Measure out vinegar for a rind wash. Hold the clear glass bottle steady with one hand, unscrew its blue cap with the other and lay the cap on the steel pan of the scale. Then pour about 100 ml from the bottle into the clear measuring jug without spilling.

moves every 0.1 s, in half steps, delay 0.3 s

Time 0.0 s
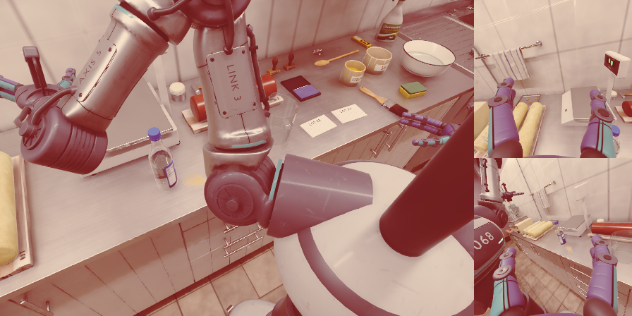C550 R586593348404507525526525593083t500450596i508549597m492549597e644556297 L430560336439507579577528557083t500550596i508451597m492451597e492528332

hold
R500502500 L500502500
R500510500e500510500 L500510500e500510500
R500522500e500522500 L500522500e500524500
R500532500e499534498 L500532500e502536499
R500540500e500542500 L500540500e500542500
R499550498e501548502 L500550500e496544499
R499552498e501548504 L500552500e494544500
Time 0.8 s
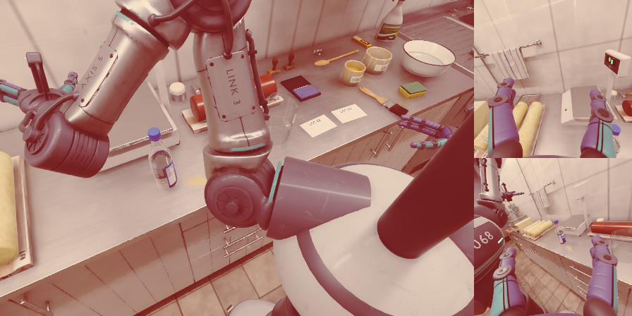C550 R586596348403507525526525593083t500450596i508549597m492549597e644558297 L430563336439507579577528557083t500550596i508451597m492451597e492530332

R500546500e501544502 L500546500e496542499
R500542500e501542502 L499542498e497540499
R500542500e500542500 L499542498e497540499
R500540500e500540500 L500540500e500542500
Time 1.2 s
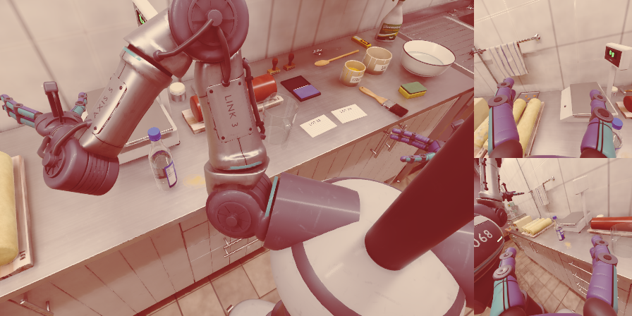C550 R586606348403507525526525593083t500450596i508549597m492549597e644568297 L430573336439507579577528557083t500550596i508451597m492451597e491540332

R500540500e500540500 L500540500e500542500
R500538500e500540500 L500538500e502542499
R500540500e500542500 L500540500e500542500
R500540500e500540500 L500540500e500542500
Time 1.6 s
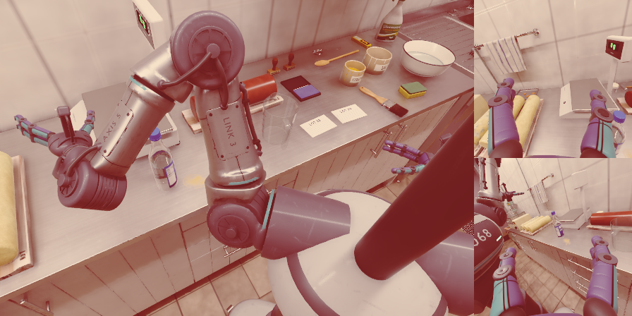C550 R586616348403507525526525593083t500450596i508549597m492549597e644579298 L430583336439507579577528557083t500550596i508451597m492451597e491550332

R500540500e500540500 L500542500e500542500
R500540500e500542500 L499540498e500542500
R499542498e500542500 L499540498e500542500
R499542498e500542500 L500542500e500542500
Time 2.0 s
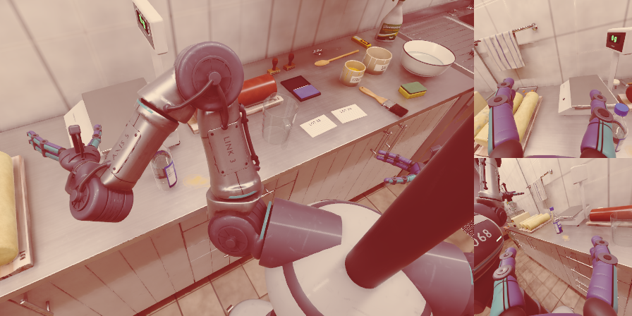C550 R586625348403507525526525593083t500450596i508549597m492549597e644587297 L430592336439507579577528557083t500550596i508451597m492451597e491559332

R500542500e500542500 L500542500e500542500
R500540500e500542500 L500540500e502542499
R500542500e500542500 L500542500e500542500
R500540500e500542500 L500540500e500542500
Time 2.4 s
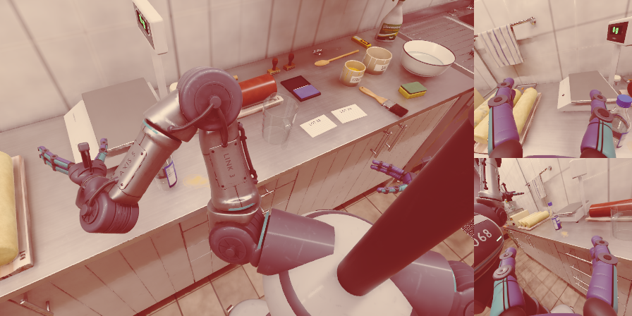C550 R586634348403507525526525593083t500450596i508549597m492549597e644596297 L430601336439507579577528557083t500550596i508451597m492451597e491568332

R500532500e499538496 L500534500e506540500
R500522500e498528494 L500522500e509534501
L500510500e506518500
Le502504499
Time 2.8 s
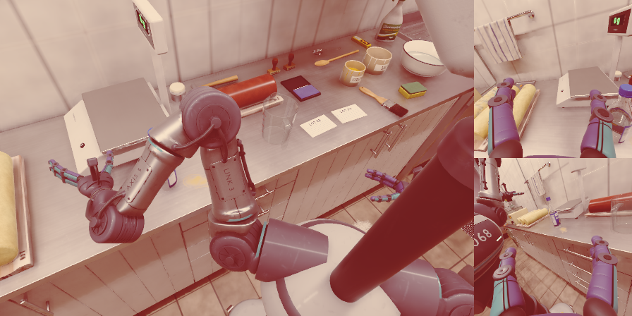C550 R586642348403507525526525593083t500450596i508549597m492549597e644605297 L430609336439507579577528557083t500550596i508451597m492451597e491577332

hold
hold
R500502500
Lt500499500i500501500m500501500
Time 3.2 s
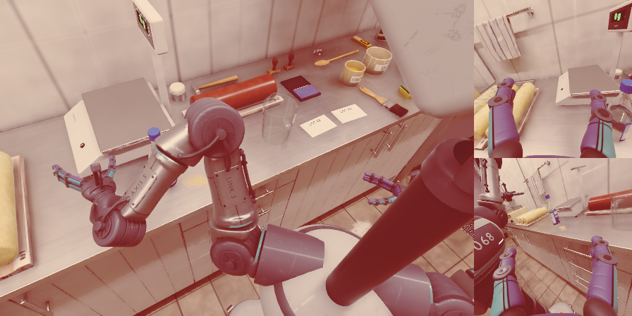C550 R586644348403507525526525593083t500450596i508549597m492549597e644607297 L430611336439507579577528557083t500550596i508451597m492451597e492579332

R497504499499500498500 L504500505495504506500t500496500i500504500m500504500
R493508498497498497500 L509496514487510512500t500492500i500508500m500508500
R486516496495496491500 L516492533474518525500t500490500i500510500m500510500
R477524494492494488500 L526490549460528540500t500489500i500510500m500510500
R469534493490492482500 L532492557453536550500t500491500i500511500m500511500
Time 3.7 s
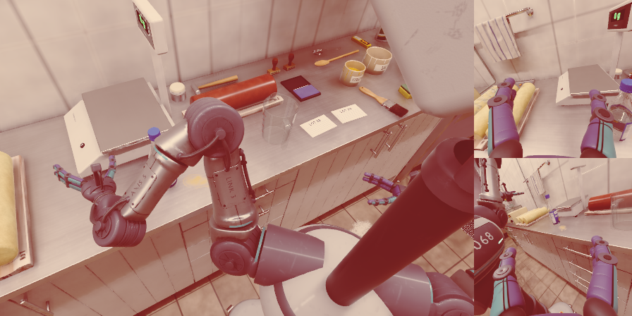C550 R586645348404508525526525593083t500450596i508549597m492549597e644607297 L430611336440507580577530556083t500549596i508452597m492452597e492579332

R462544491488490476500 L535492558450542555500t500493500i500511500m500511500e532510522
R457550490489488470500 L536496556451544557500t500495500i500504500m500504500e531510518
R456554493490488469500 L535498552453544559500t500495500i500504500m500504500e531506511
R455554497494490468500 L532500549455546558500t500501500e526504509
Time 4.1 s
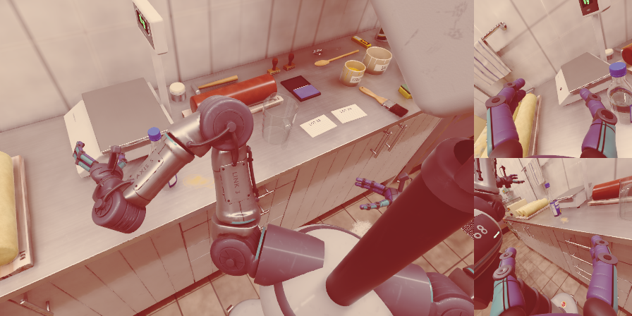C550 R581651346404520519524528593083t500450596i508549597m492549597e640605303 L436610347456517588571566523058t500535596i508466597m492466597e499582339

R452554500499492469500 L531502545455548558500t500491500i500513499m500513499
R450550507505494469500 L530504541457550557500t500502500i500501500m500501500e518510511
R448546516510496472500 L529506539459552557500t500499500i500499500m500499500e518504503
R445536525514500477500 L528508535463556556500t500500499
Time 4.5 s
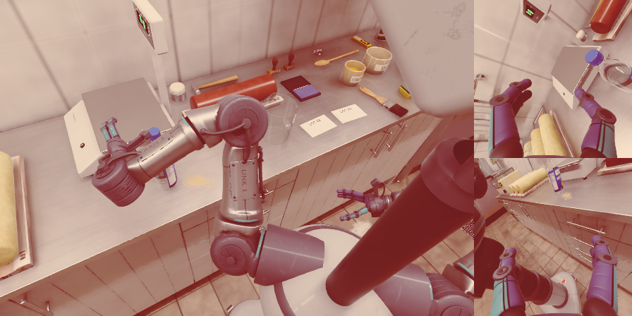C550 R572661345409539511523529593083t500450596i508549597m492549597e634603311 L443609357473531591542589482049t500531596i508471597m492471597e503583341

R443528532518504484500 L525508534465558555500
R443520539520508490500 L520510531465560555500
R444512543522512495500 L519512528466560552500
R445504544521514500500 L516512524467562550500e500500500
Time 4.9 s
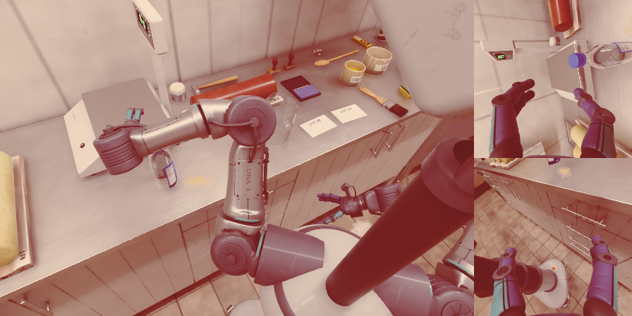C550 R561671348418556511525518595083t500450596i508549597m492549597e627606321 L449611366490551586489585449046t500530596i508473597m492473597e507585343

R447498546520516504500 L513510523469566549500
R447492546519520509500 L510510520471568547500
R448488548518522511500 L506514519469570543500
R450484549517524516500 L503514518471572541500
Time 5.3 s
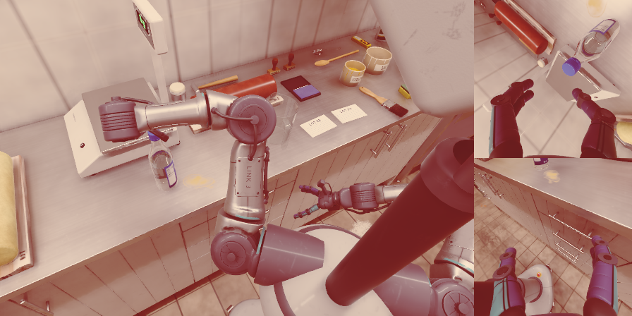C550 R548674359422556528534501594083t500450596i508549597m492549597e626626329 L454614372504572569431552450045t500528596i508472597m492472597e507587345

R453480550518526517500 L500512515472572538500
R457476549517526520500 L496512514473574536500
R462476545513528521500 L494512514472576532500
R467476542511528522500 L490510514471578528500
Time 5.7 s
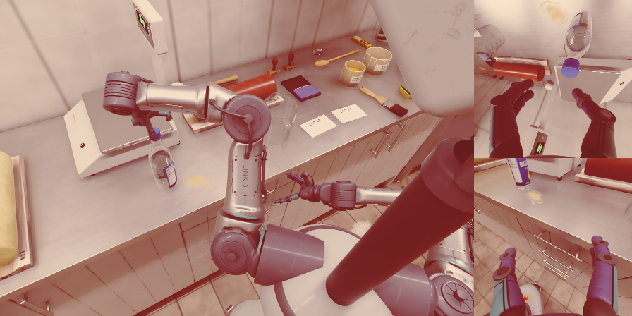C550 R537672369424544547549493587083t500450596i508549597m492549597e620644332 L455617376509587548402517487045t500528596i508472597m492472597e505589348

R472478538511526522500 L487510512470578526500
R478482532508524519500 L485510513472576523500
R485486526505520515500 L483510512473572521500
R491488518504514511500 L484506509479558515500
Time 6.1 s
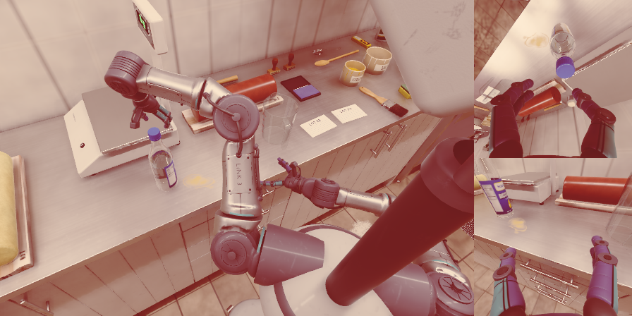C550 R529666379430528565567494574083t500450596i508549597m492549597e610657332 L453620378508597523409498541045t500528596i508472597m492472597e500592350

R495492510502508508500 L489502505486538509500
R497496505501504504500 L493500504491520505500
R498498501501502502500 L498500501496508501500
hold
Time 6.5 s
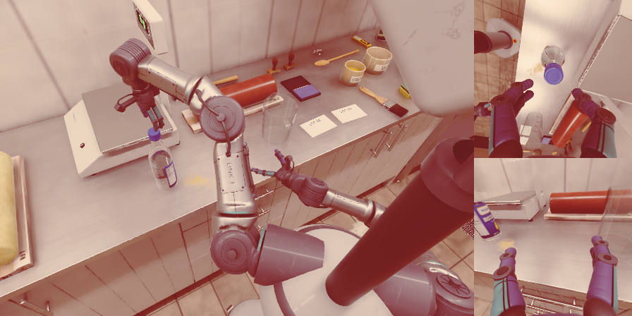C550 R526663384436519575576499565083t500450596i508549597m492549597e604662331 L450621381501600503438499578045t500528596i508472597m492472597e495595352

L500500500
L500500500
hold
hold
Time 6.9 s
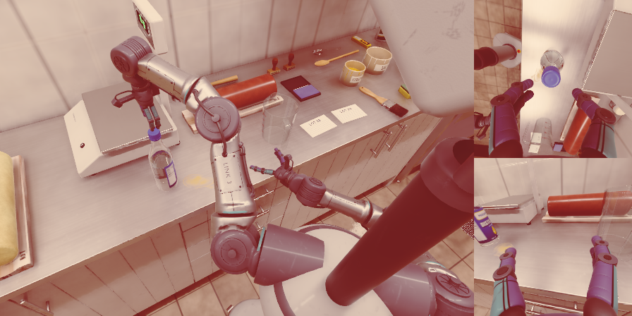C550 R526663385437517576577500564083t500450596i508549597m492549597e604662331 L449622381500600500443500582045t500528596i508472597m492472597e494596352

L502502499500508500500
L502508499500520500500
L501512497500542500500
L501512497502568499500
L501512497502586499500
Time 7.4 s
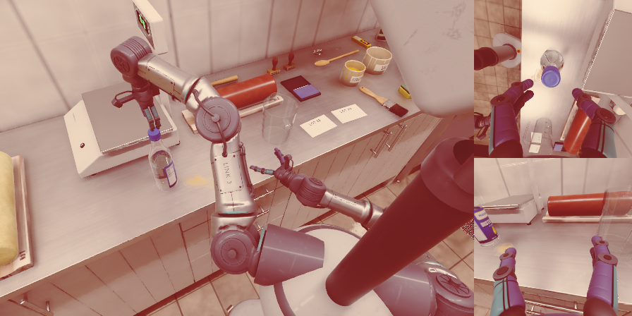C550 R526663385437517576577500564083t500450596i508549597m492549597e604662331 L450622381500600500446500584045t500528596i508472597m492472597e494596353

L499512498501594502500
L500512500501598502500
L502512499500600500500
L501512497500598500500
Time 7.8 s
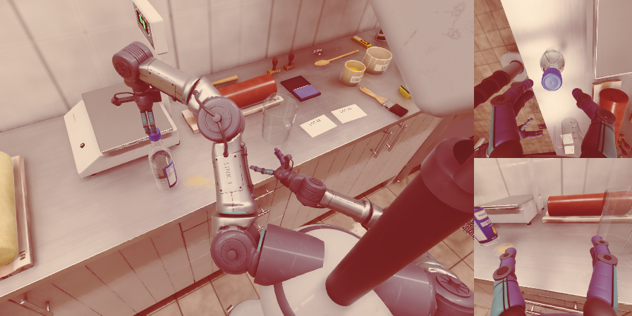C550 R526663385437517576577500564083t500450596i508549597m492549597e604662331 L450625380500600500494500600045t500528596i508472597m492472597e496594352

L500514500500598500500
L500514500502596499500
L500514500502590499500t500499500i500501500m500501500
L499514498500566500500t500496500i500504500m500504500
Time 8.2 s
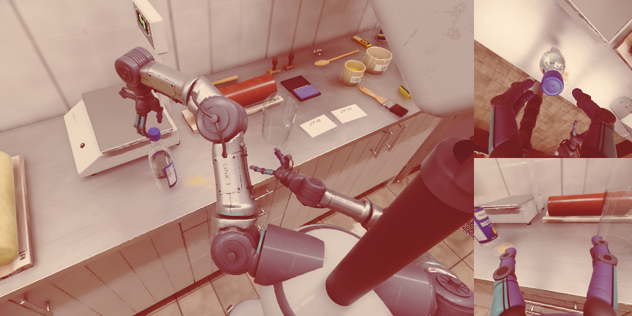C550 R526663385437518576577500564083t500450596i508549597m492549597e604662331 L450627380500600500555500584045t500528596i508472597m492472597e496593350

L499516498500534500500t500495500i500505500m500505500
L500512500500512500500t500495500i500505500m500505500
Lt500495500i500505500m500505500
Lt500495500i500505500m500505500
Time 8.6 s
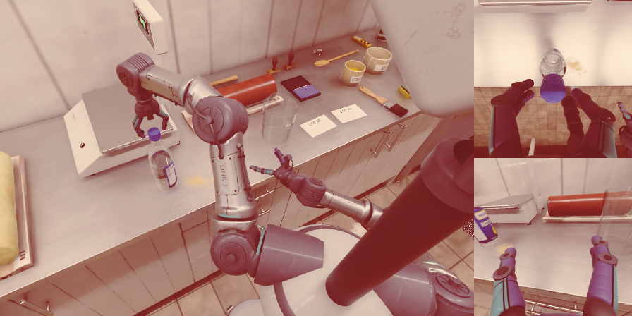C550 R526663385437517576577500564083t500450596i508549597m492549597e604662331 L450631380500600500593500536043t500527596i508473597m492473597e495591348

Lt500495500i500505500m500505500
Lt500495500i500506500m500506500
Lt500501500i500506500m500506500
Li500506500m500501500
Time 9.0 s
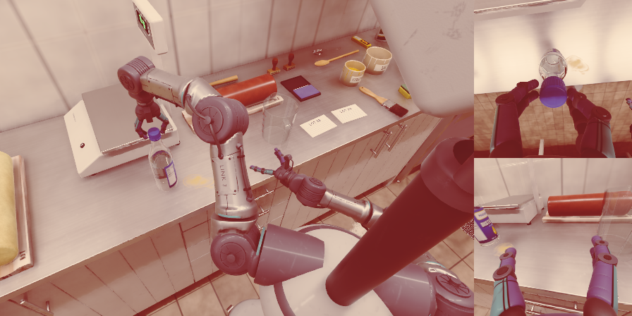C550 R526663385437517576577500564083t500450596i508549597m492549597e604662331 L450632381500600500595500531031t500521596i508479597m492479597e495591348

Lt500488496i500508497m500509497
Lt500472487i500517492m500519492
Lt500466480i500523488m500525488
Lt500472486i500520491m500522491
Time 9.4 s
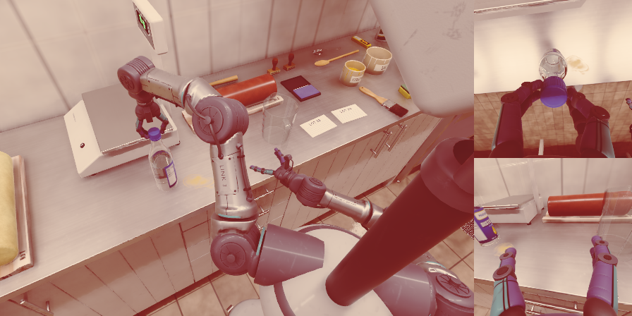C550 R526663385437518576577500564083t500450596i508549597m492549597e604662331 L450632381500600500595500532027t500522596i508484597m492482597e495591348

Li500521491m500522490
Lm500523490
hold
L501498497
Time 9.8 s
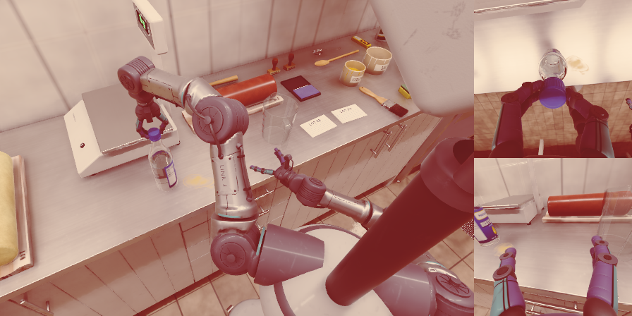C550 R526663385437518576577500564083t500450596i508549597m492549597e604662331 L450632381500600500595500532023t500518595i508485596m492483597e495591348

hold
hold
L502490499
L504484499
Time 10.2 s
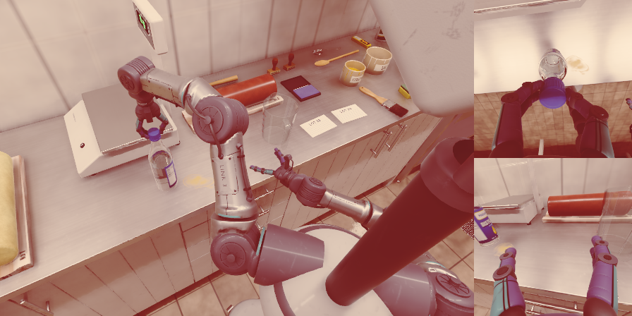C550 R526663385437518576577500564083t500450596i508549597m492549597e604662331 L450632381500600500595500532023t500518595i508485596m492483597e495591348

L516478503t500472484i500522490m500524489
L533476506t500469481i500524488m500527487
L552478511500504500500t500467477i500527485m500529484
L561486515500508500500t500466476i500528484m500531483
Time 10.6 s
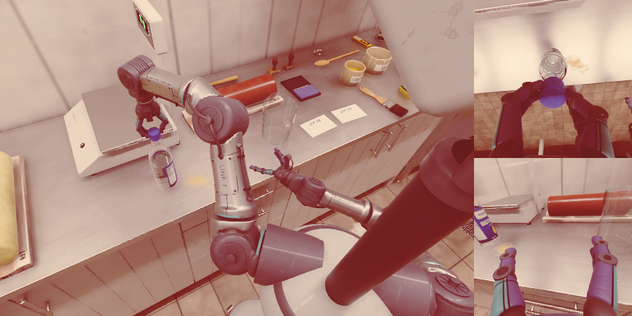C550 R526663385437518576577500564083t500450596i508549597m492549597e604662331 L450631381500600500595500532023t500518595i508485597m492483597e495590348

L565494515500516500500
L565496515500524500500
L567496515500530500500
L567496515500532500500
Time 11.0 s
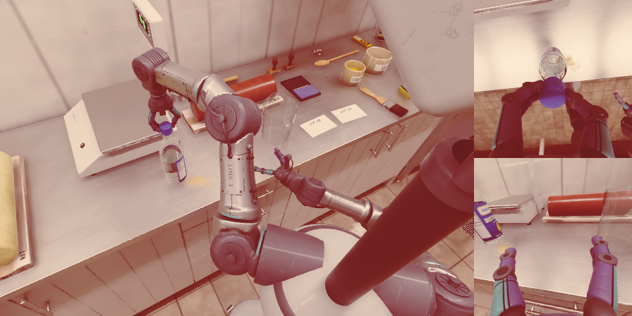C550 R526663385437518576577500564083t500450596i508549597m492549597e604662331 L459628383500600500596500529022t500517595i508485596m492483597e502589347

L567494515499534498500
L565494515501534497500
L565494513502532499500
L565494513500532500500
